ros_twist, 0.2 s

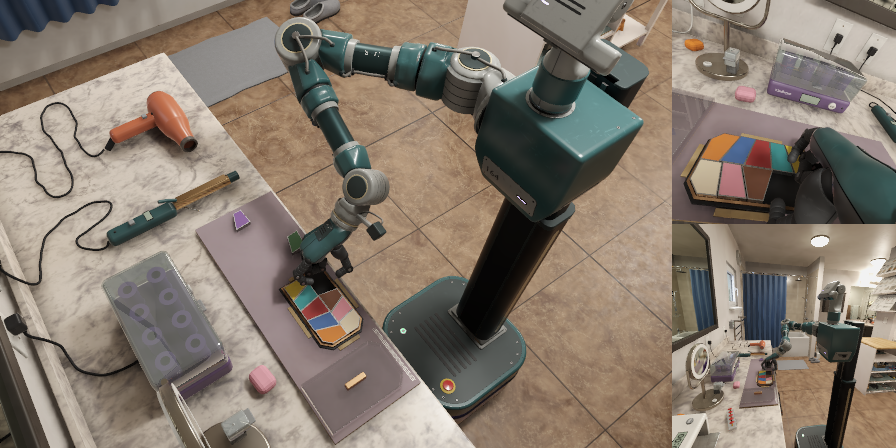R 442 -98 49, 10 29 -95, 96 -28 1, 29, tips 16 16 107, 16 78 108, 7 44 70, -10 40 61, -22 39 56. Base. Camera 743 355 1047, -33 -46 -82, -82 57 1

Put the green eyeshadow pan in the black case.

twist: {linear: {x: -0.005, y: -0.110, z: 0.000}, angular: {x: -0.02, y: 0.01, z: -0.96}}
gripper: {position: 0.030}
thumb: {thumb_x: 0.000, thumb_y: 0.000, thumb_z: 0.000}
index: {index_x: 0.000, index_y: 0.001, index_z: -0.005}
middle: {middle_x: -0.005, middle_y: 0.000, middle_z: 0.007}
ring: {ring_x: 0.000, ring_y: 0.004, ring_z: 0.006}
little: {little_x: 0.000, little_y: 0.000, little_z: 0.000}
cmd_vel: {linear: {x: 0.000, y: 0.000}, angular: {z: 0.00}}
